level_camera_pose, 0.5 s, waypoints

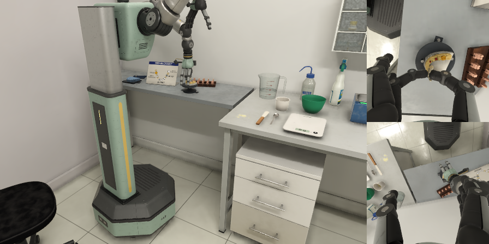R 84 123 1574, 1 100 0, -75 1 66, 126, tips 0 -75 145, 23 74 147, 0 74 147, -23 74 147. L 28 469 1715, 2 100 8, 33 -9 94, 1, tips 0 12 129, 23 -77 145, 0 -7 130, -23 -78 145. Base. Camera 1350, -1 41 91, 100 1 0
R521531644501600500425501566126t500500500i500500500m500500500r500500500 L507617679502600508533491594001t500500500i500500500m500500500r500500500 B500500500

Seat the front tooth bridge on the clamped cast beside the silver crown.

L506618679502600508533491594000t500492495m500510495
